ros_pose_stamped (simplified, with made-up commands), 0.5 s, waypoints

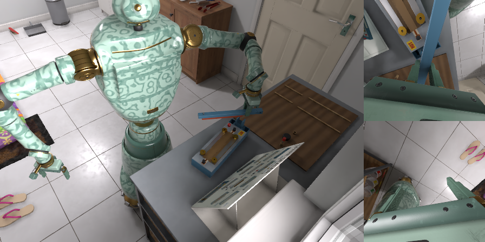R 103 -523 682, 0 0 -100, -56 -83 0, 110. L 379 392 957, 0 1 -100, -93 38 0, 24. Base. Camera 952 -322 1798, -58 35 -73, 49 87 3
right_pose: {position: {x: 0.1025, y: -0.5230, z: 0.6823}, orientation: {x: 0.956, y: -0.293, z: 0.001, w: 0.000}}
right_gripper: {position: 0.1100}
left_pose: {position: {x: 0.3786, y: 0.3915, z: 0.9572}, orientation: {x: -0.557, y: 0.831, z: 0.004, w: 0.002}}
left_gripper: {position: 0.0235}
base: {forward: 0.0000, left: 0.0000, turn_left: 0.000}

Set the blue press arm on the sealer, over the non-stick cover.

right_pose: {position: {x: 0.1026, y: -0.5233, z: 0.6821}, orientation: {x: 0.956, y: -0.293, z: 0.002, w: 0.000}}
left_pose: {position: {x: 0.3881, y: 0.3371, z: 0.9533}, orientation: {x: -0.776, y: 0.630, z: 0.000, w: -0.005}}
left_gripper: {position: 0.0000}
